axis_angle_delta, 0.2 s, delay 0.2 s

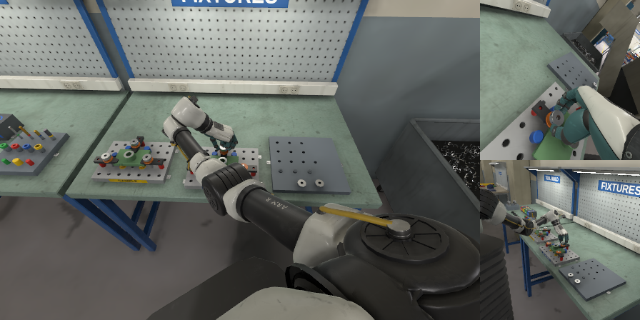R 572 -261 954, 0 0 -100, -33 -95 0, 26, tips 15 25 124, 24 67 125, 6 67 125, -10 43 55, -22 42 50. Base. Head -30 50. Camera 62 -41 1535, 55 -32 -77, -50 -87 0

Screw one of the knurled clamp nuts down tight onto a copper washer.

position: -0.1 0.0 -0.1; rotation: 0.01 -0.01 1.00 37.9; gripper: 3.5; thumb: 0.0 -0.3 0.0; index: 0.0 0.5 0.0; middle: 0.0 0.5 0.0; ring: 0.0 -0.1 0.0; little: 0.1 0.0 0.0
base: 0.0 0.0 0.0
